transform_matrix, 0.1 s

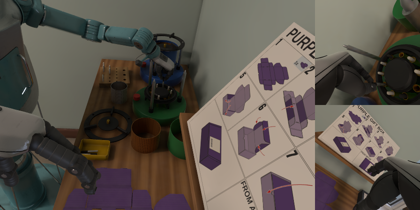R 523 -408 445, 29 0 -96, 96 0 29, 96, tips 15 -12 123, 21 106 124, 4 106 125. L 636 330 158, 0 30 -96, -100 -1 0, 0, tips 15 -37 125, 16 -54 126, 6 -43 71. Base. Camera 654 -555 710, -3 78 -63, 99 12 10
right matrix: -0.001 0.956 0.294 0.523 1.000 0.001 0.002 -0.408 0.002 0.294 -0.956 0.445; gripper: 0.096; thumb: 0.015 -0.012 0.123; index: 0.021 0.106 0.124; middle: 0.004 0.106 0.125
left matrix: 0.011 -1.000 -0.004 0.636 -0.955 -0.012 0.295 0.330 -0.295 0.000 -0.955 0.158; gripper: 0.000; thumb: 0.015 -0.037 0.125; index: 0.016 -0.054 0.126; middle: 0.006 -0.043 0.071
base: 0.000 0.000 0.000

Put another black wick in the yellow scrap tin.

right matrix: -0.002 0.956 0.294 0.523 1.000 0.001 0.002 -0.408 0.002 0.294 -0.956 0.445
left matrix: -0.023 -1.000 0.004 0.632 -0.958 0.023 0.287 0.323 -0.287 0.003 -0.958 0.211; thumb: 0.016 -0.042 0.123; index: 0.017 -0.048 0.124; middle: 0.006 -0.043 0.068
